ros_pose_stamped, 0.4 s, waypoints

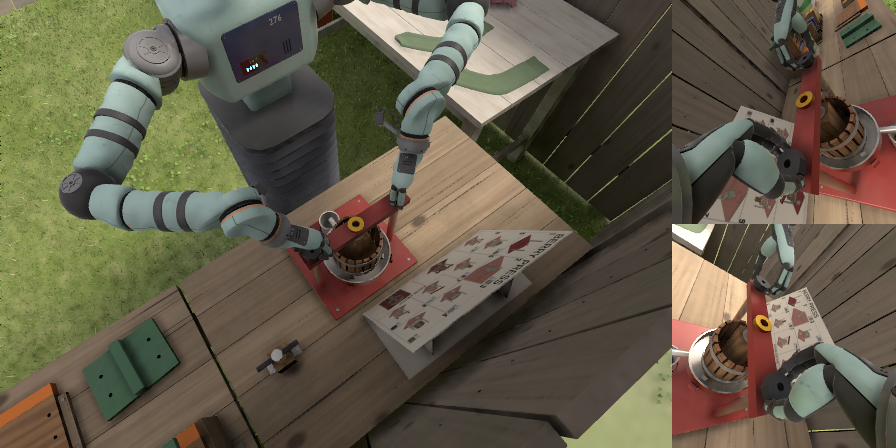R 512 -175 266, 0 -1 -100, 67 74 -1, 31, tips 11 18 104, 18 62 105, 3 62 105. L 511 55 266, 0 1 -100, -68 73 1, 32, tips 13 -18 104, 18 -62 105, 3 -62 105. Base. Camera 789 -261 966, -38 21 -90, 57 82 -5
right_pose: {position: {x: 0.5116, y: -0.1754, z: 0.2661}, orientation: {x: 0.361, y: 0.933, z: -0.005, w: 0.000}}
right_gripper: {position: 0.0312}
right_thumb: {thumb_x: 0.0115, thumb_y: 0.0179, thumb_z: 0.1043}
right_index: {index_x: 0.0182, index_y: 0.0619, index_z: 0.1052}
right_middle: {middle_x: 0.0033, middle_y: 0.0615, middle_z: 0.1053}
left_pose: {position: {x: 0.5107, y: 0.0547, z: 0.2663}, orientation: {x: -0.365, y: 0.931, z: 0.005, w: 0.000}}
left_gripper: {position: 0.0322}
left_thumb: {thumb_x: 0.0125, thumb_y: -0.0176, thumb_z: 0.1042}
left_index: {index_x: 0.0182, index_y: -0.0624, index_z: 0.1052}
left_middle: {middle_x: 0.0033, middle_y: -0.0624, middle_z: 0.1052}
base: {forward: 0.0000, left: 0.0000, turn_left: 0.000}

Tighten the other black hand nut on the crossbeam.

right_pose: {position: {x: 0.5109, y: -0.1744, z: 0.2661}, orientation: {x: 0.727, y: 0.687, z: -0.001, w: -0.004}}
right_gripper: {position: 0.0165}
right_thumb: {thumb_x: 0.0150, thumb_y: 0.0280, thumb_z: 0.1023}
right_index: {index_x: 0.0175, index_y: 0.0554, index_z: 0.1041}
right_middle: {middle_x: 0.0036, middle_y: 0.0571, middle_z: 0.1041}
left_pose: {position: {x: 0.5116, y: 0.0552, z: 0.2658}, orientation: {x: 0.036, y: 0.999, z: 0.004, w: 0.000}}
left_gripper: {position: 0.0168}
left_thumb: {thumb_x: 0.0130, thumb_y: -0.0381, thumb_z: 0.0994}
left_index: {index_x: 0.0176, index_y: -0.0476, index_z: 0.1022}
left_middle: {middle_x: 0.0034, middle_y: -0.0543, middle_z: 0.1031}
base: {forward: -0.0001, left: 0.0000, turn_left: 0.000}
